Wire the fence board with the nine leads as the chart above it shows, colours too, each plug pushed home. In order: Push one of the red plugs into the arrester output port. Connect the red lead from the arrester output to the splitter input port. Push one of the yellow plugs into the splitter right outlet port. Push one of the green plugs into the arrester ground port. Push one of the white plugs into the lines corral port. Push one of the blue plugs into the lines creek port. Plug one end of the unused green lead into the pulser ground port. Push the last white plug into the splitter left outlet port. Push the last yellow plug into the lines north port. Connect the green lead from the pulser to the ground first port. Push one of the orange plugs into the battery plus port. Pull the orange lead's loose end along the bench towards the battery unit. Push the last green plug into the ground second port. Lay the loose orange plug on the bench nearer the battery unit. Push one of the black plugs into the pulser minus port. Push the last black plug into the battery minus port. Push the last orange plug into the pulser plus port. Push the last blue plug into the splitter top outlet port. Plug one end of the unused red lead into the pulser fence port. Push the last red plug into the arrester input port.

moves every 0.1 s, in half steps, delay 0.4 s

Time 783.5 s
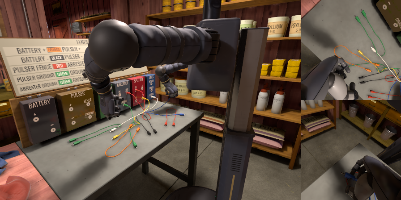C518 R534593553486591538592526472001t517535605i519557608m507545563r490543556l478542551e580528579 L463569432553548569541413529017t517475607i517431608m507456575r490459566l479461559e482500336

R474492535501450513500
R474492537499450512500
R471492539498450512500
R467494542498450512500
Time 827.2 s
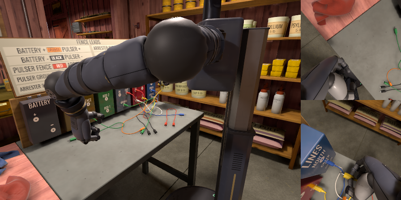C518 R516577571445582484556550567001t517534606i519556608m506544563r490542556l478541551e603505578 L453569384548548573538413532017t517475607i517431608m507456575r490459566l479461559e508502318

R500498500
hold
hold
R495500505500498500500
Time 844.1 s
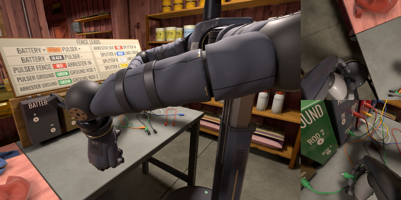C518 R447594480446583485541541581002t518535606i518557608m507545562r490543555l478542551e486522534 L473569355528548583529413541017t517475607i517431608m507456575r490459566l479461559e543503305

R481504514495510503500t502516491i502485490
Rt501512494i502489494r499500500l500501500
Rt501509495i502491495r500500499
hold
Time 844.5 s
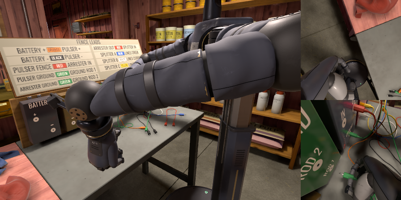C518 R439602494439579492554548569002t518534606i519557608m507545562r490543555l478542550e491525541 L473569355528548583529413541017t517475607i517431608m507456575r490459566l479461559e543503305

Rt500510495l501499500
R497500505
R492500511500498498500
R487500514
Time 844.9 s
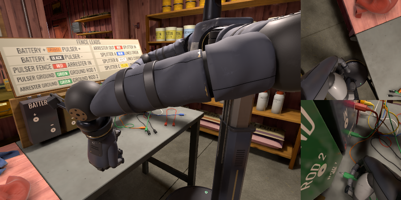C518 R437602495439579492556550566002t519534606i518557608m507545562r490543555l478543550e491526542 L473569354528548583529413541017t517475607i517431608m507456575r490459566l479461559e543503305

R487500514498498500500
R487500512
R490498510
R495498505
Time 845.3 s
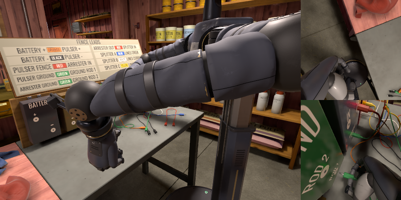C518 R436602496439579492556549567002t518534606i519558608m507545562r490543555l478542550e492525542 L473569354528548583529413541017t517475607i517431608m507456575r490459566l479461559e543503305

Ri501489494m500500501r500500501
Rt502513494i502487493
Rt502515492i503486491
Rt503518490i504483489
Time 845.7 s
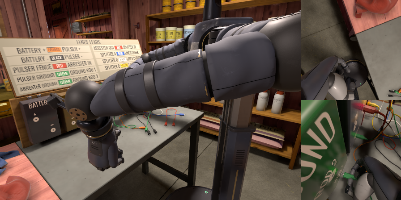C518 R434602498440579491555550567002t518534606i519558608m507545562r490543555l478542550e492525543 L473569355528548583529413541017t517475607i517431608m507456575r490459566l479461559e543503305

R495500505502504500500t503520488i504481487
R492500507502508502500
R490500508500516500500
R487498514500524498500
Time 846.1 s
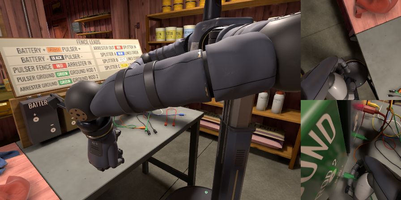C518 R434602498439579491555550567002t518535606i519557608m507545563r490543556l478542550e492525543 L473569354528548583529413541017t517475607i517431608m507456575r490459566l479461559e543503305

R485498515500528498500
R482498517500530498500
R481498521499524496500
R481498523496514497500
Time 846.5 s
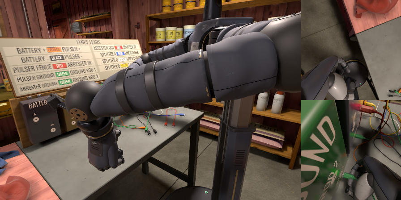C518 R433602499439579496560550562002t517535606i519557608m507545563r490543556l478542550e491525542 L473569354528548583529413541017t517475607i517431608m507456575r490459566l479461559e543503305

R483500521498508500500
hold
hold
hold
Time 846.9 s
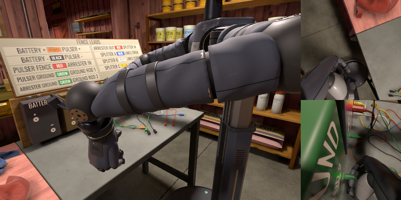C518 R431602500441581506572548550001t514535606i519558608m507545563r490543556l478542550e489526538 L473569354527548583529413541017t517475607i517431608m507456575r490459566l479461559e543503305

hold
hold
hold
Re502500502 Le502510500
hold
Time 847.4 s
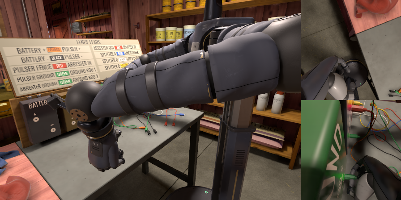C518 R431602501442581506573549549001t514535606i519558608m507545563r490543556l478542550e489526538 L473569354527548583529413541017t517475607i517431608m507456575r490459566l479461559e543503305

R491500514t504512494i502487493 L499502506498494500500
R500498508t501502499i501497499 L498500512495482503500
R505498503t500499500i500501500 L503502517493468503500
R506498501t500497500i497502500 L508502522491454504500
R513492497500496500500t500496501i498504500 L511504525487444505500
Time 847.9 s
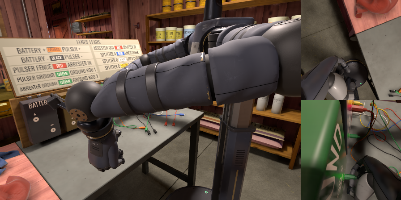C518 R431602501441581506572549549001t514535606i519558608m507545563r490543556l478542550e490527538 L473569354528548583529413541017t517475607i517431608m507456575r490459566l479461559e543504305

R528478492498488502500t501494499i499507499m500499502r500499501l500499501 L512506529485434505500
R546462485493476505500t502491500i498510499m500499505r500500503l500499503e519472545 L509506533483430503500
R566446477490464508500t503494500m500498507r500499505l500498506 L509506533484428499500
R578438471486452507500i499504500m500499507r500499503 L508506532484428497500
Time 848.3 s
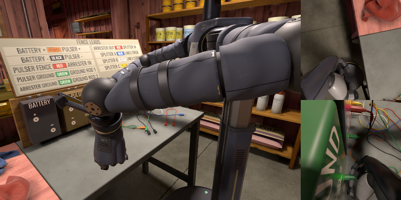C518 R431602501441581507573549548004t513533606i520559608m507545563r490543556l478542550e490527538 L472570357507553585520416551017t517475607i517431608m507456575r490459566l479461559e549503304

R582438468482440508500t502500500i499501500m500500506r500498506l500499503 L508506532482428496500
R576444471478430508500l501500502 L506506532483426494500
R561456484476428505500m500500503r500499504 L506506532485426493500
R544466497477428503500l501500502 L505506534488428489500
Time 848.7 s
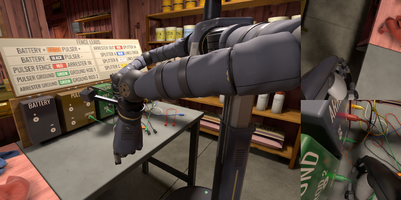C518 R439595498439579497565552556015t514526606i518567608m507544566r490543558l478541552e494522547 L473571363471561574497423563017t517475607i517431608m507456575r490459566l479461559e553503304

R531472509478428499500r500500502l500500502 L505506534488428487500
R524474511476428497500 L504506531489426485500
R522474511477426495500 L504508531491426486500
R525474507477428493500 L506508532493428484500e420516551
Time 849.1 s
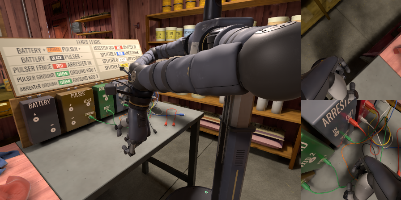C518 R457581490447571453526566571017t517525606i517569608m507543573r490541564l479539557e508515563 L474573369440571536456432559017t517475607i517431608m507456575r490459566l479461559e537507306

R528474504481436492500 L506508530495428483500
R527474499485444493500 L504506529497428483500
R523480497488456491500 L504506529501428484500
R517486497491470494500 L504506529503430484500
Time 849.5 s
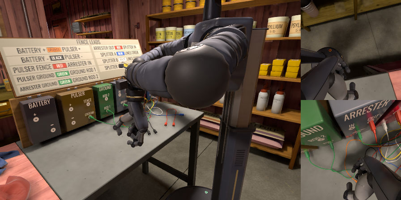C518 R464576490477562425495576564016t517525606i517569608m507543574r490541566l479539559e524510573 L475574374437578501427441535017t517475607i517431608m507456575r490459566l479461559e514513316

R509494498496484497500 L504508529505430485500
L504508529507428485500
R502500498 L502506527509428486500
L504506528511430488500
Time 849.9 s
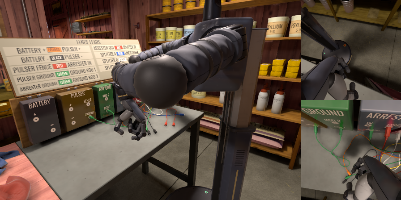C518 R472570491520550416473586544016t517525606i517569608m507543574r490541566l478539559e527509575 L477576380460585466413453487017t517475607i517431608m507456575r490459566l479461559e503516325

L504506528512430490500
L505506526514430491500
R500500500 L505506526516430493500
L505508526515430495500
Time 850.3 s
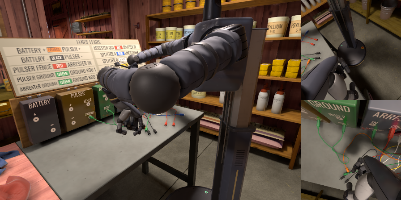C518 R473569490526548417471587541016t517525606i517569608m507543574r490541566l478539559e526509575 L479578386492590457428465440017t517475607i517431608m507456575r490459566l479461559e501520328

L507508526517430495500
L507506526517430497500
L507506526516430501500
L506506522516440503500
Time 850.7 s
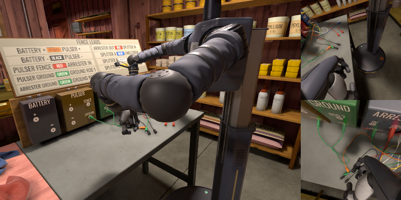C518 R473569490526548417471587541016t517525606i517569608m507543574r490541566l478539559e526509575 L481580393519593469467477409017t517475607i517431608m507456575r490459566l479461559e507522324

L503502513510464502500
L503500507504482501500
L501502504502490500500
L499502504502492502500
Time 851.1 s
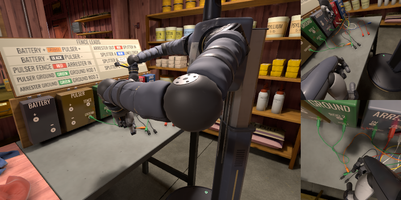C518 R473569490526548417471587541016t517525606i517569608m507543574r490541566l478539559e526509575 L482581399530595491511487401017t517475607i517431608m507456575r490459566l479461559e518523316

L502500502502492502500
L502500502502492500500
L502502502502492500500
L502502502502492500500
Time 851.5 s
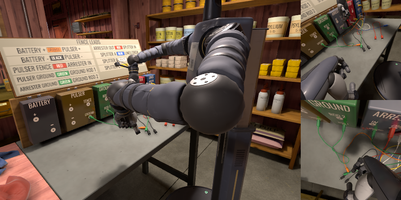C518 R473569490526548417471587541016t517525606i517569608m507543574r490541566l478539559e526509575 L483582402530595505537494407017t517475607i517431608m507456575r490459566l479461559e523522314

L501500504502492500500
L503500513502496502500e509526504
L503498517504496503500e524566513
L503500505502492500500e543590517
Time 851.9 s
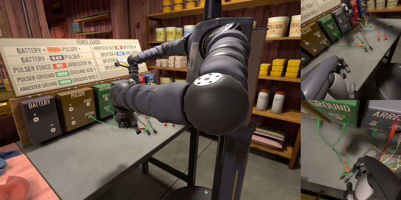C518 R473569490526548417471587541016t517525606i517569608m507543574r490541566l478539559e526509575 L483582403528596508542495410017t517475607i517431608m507456575r490459566l479461559e524522313

L499500504502492502500e550610535
L498498510503494505500e554636565
L500502498502488500500e567644588
L502508488500482498500e560604572
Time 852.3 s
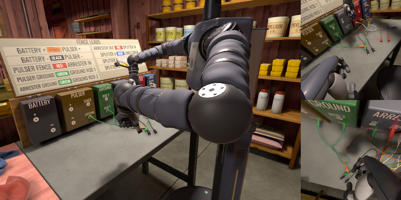C518 R473569490526548417471587541016t517525606i517569608m507543574r490541566l478539559e526509575 L483582405527596511546498411017t517475607i517431608m507456575r490459566l479461559e527529314

Re498494500 L503506495500484500500e538552543
L502500500500490500500e518524522
L500500502
hold
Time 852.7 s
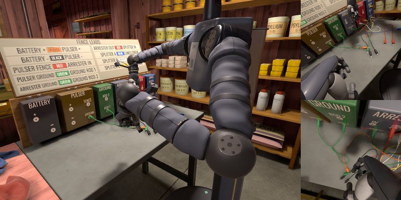C518 R473569490526548417471587541016t517525606i517569608m507543574r490541566l478539559e526509575 L483582406525596515553500415017t517475607i517431608m507456575r490459566l479461559e540556326

hold
hold
B500500498
B500500492
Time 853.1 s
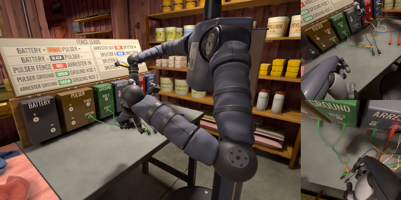C518 R473569490526548417471587541016t517525606i517569608m507543574r490541566l478539559e526508575 L484583405524596518560500420017t517475607i517431608m507456575r490459566l479461559e545563332

B500500480
B500500466
R501500504 B500500454
B500500445
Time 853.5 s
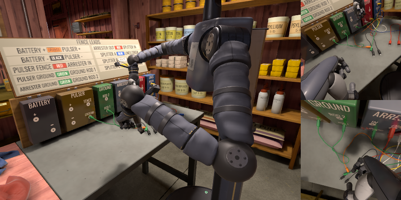C518 R473569490526548417471587541016t517525606i517569608m507543574r490541566l478539559e526508575 L484583406524596517560500420017t517475607i517431608m507456575r490459566l479461559e545563332

R502500502500502500500 L500498502 B500500437
L500500502 B500500431
B500500426
B500500424
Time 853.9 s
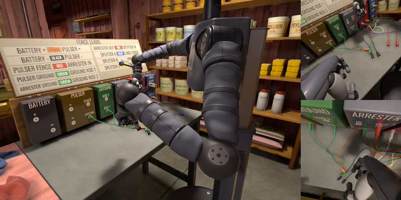C518 R477569497520548415475587543016t517525606i517569608m507543574r490541566l478539559e538508579 L481583412525596516554500416017t517475607i517431608m507456575r490459566l479461559e535563336

B500500424
B500500426
B500500429
B500500435
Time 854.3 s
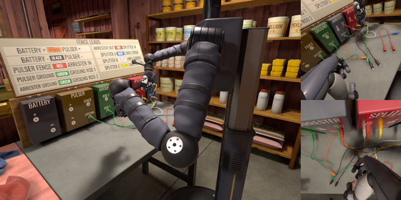C518 R492569518500549413485587548016t517525606i517569608m507543574r490541566l478539559e567508583 L477583434528596510533500406017t517475607i517431608m507456575r490459566l479461559e514563346

B500500444
B500500454
B500500465
B500500477
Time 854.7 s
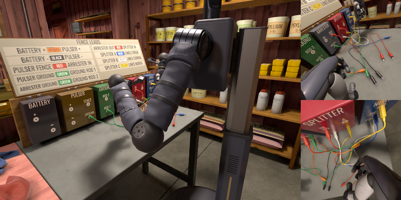C518 R511569535480548415496587550016t517525606i517569608m507543574r490541566l478539559e599508581 L478583456529596503511500401017t517475607i517431608m507456575r490459566l479461559e494563362

L498500498 B500500490
R496500497500498500500 L499500496
hold
hold
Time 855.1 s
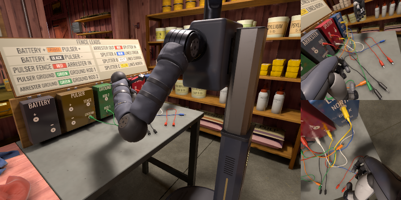C518 R526569543468548418504587550016t517525606i517569608m507543574r490541566l478539559e619508576 L481583471529596499497499400017t517475607i517431608m507456575r490459566l479461559e483563375

hold
hold
L502520500
L502542502
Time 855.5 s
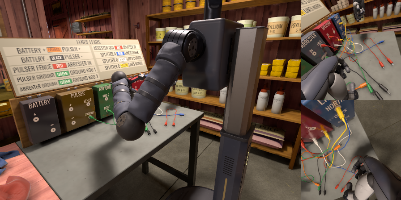C518 R527569544467548419504587550016t517525606i517569608m507543574r490541566l478539559e621508575 L481583472529596498495500400017t517475607i517431608m507456575r490459566l479461559e482563376

L504562503
L504576503
L502582502
L502578502
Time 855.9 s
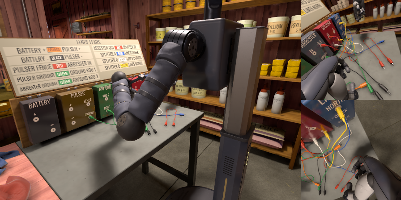C518 R527569544467548419504587550016t517525606i517569608m507543574r490541566l478539559e621508576 L481584472529596498495500400017t517475607i517431608m507456575r490459566l479461559e483563376

L500564500
L500546500
L500524500
hold
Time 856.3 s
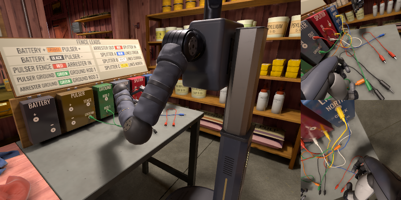C518 R527569544467548419504587550016t517525606i517569608m507543574r490541566l478539559e621508576 L482600472530595498495499400017t517475607i517431608m507456575r490459566l479461559e488567375

hold
hold
L505508505502498500500
L508518510502496500500
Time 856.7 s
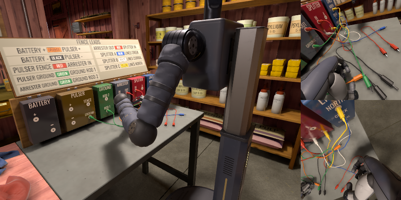C518 R527569544467548419504587550016t517525606i517569608m507543574r490541566l478539559e621508576 L482610473530596498495500400017t517475607i517431608m507456575r490459566l479461559e492569376

L510526510500496502500
L509530508500496502500
L505526505
L502518502
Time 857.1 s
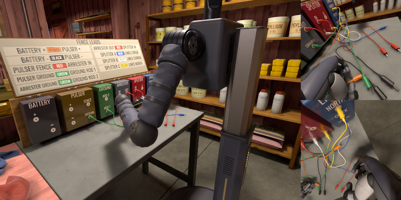C518 R527569544467548419504587550016t517525606i517569608m507543574r490541566l478539559e621508576 L482611473529596499495500400017t517475607i517431608m507456575r490459566l479461559e492569376

L500508500
hold
hold
L500500500t501496500i501504500
